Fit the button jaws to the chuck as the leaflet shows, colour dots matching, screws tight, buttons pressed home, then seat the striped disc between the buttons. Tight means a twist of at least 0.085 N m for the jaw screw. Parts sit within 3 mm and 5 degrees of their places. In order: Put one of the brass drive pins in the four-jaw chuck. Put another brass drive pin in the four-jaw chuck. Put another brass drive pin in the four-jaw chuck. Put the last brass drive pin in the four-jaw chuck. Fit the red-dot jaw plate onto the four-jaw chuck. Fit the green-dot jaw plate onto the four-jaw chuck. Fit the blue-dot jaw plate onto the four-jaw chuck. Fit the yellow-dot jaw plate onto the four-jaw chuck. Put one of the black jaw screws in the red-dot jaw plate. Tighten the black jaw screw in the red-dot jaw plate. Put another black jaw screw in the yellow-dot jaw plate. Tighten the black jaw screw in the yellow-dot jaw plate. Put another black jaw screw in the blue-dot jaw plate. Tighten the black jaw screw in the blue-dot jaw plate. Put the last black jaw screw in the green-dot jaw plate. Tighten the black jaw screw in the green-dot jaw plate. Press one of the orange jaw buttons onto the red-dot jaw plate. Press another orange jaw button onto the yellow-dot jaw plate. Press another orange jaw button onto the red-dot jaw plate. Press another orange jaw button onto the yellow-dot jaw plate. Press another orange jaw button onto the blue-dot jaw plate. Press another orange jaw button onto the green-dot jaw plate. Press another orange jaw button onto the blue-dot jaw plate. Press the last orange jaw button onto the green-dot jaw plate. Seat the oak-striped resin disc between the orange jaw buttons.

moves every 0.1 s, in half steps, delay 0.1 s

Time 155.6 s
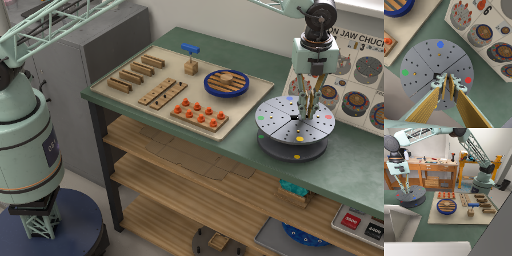C538 R584726554501600500600499490008e471608569

R500500500500584500500
R500500500502584499500
R500500500502582499500
R500500500500584500500
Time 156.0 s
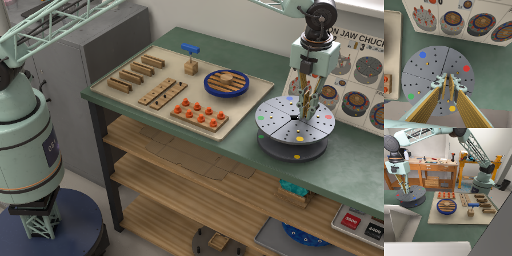C538 R584726554501600500577499436008e471608569

R500500500500584500500
R500500500500584500500
R500500500502574499500
R500500500500542500500
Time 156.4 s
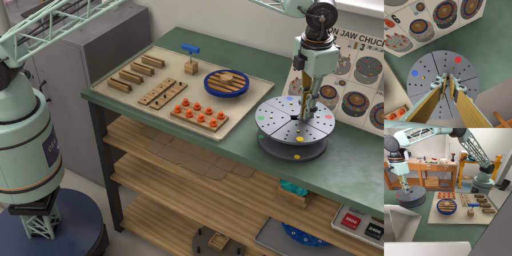C538 R584726554500600499526499404008e471608570

R500500500500514500500
hold
hold
R500500500500500500510
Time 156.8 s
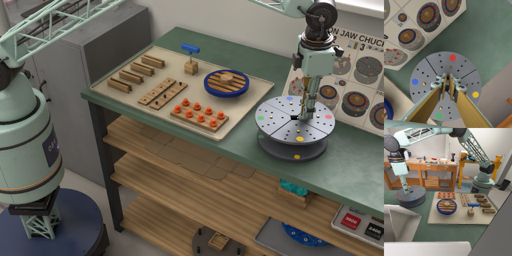C538 R584726554501600500508500400008e471608569

R500500500500500500507
hold
hold
R500500500500490500500
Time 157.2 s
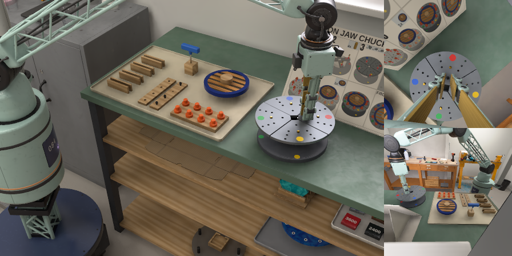C538 R584726554501600500508500400016e471608569

R500500500500458500500
R500500500500428500500
R500500500500416500500
R500500500500416500500
